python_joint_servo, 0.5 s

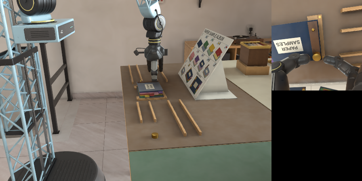R joints 24 49 23 118 -50 23 -45, 617 -49 48, 0 0 -100, 10 100 0, 32, tips 0 -29 158, 30 125 157, 0 27 160, -30 125 157. Torso joints 665. Camera 526 -1330 448, -1 94 -34, 100 -1 -3
arm.servo_j([0.420, 0.863, 0.399, 2.054, -0.876, 0.399, -0.788])
arm.gripper.move(0.032)
arm.move_thumb(0.000, -0.029, 0.158)
arm.move_index(0.030, 0.125, 0.157)
arm.move_middle(0.000, 0.027, 0.160)
arm.move_ring(-0.030, 0.125, 0.157)
torso.move(0.665)

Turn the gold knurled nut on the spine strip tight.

arm.servo_j([0.588, 0.939, 0.602, 2.051, -1.114, 0.530, -1.617])
arm.move_ring(-0.030, 0.125, 0.156)
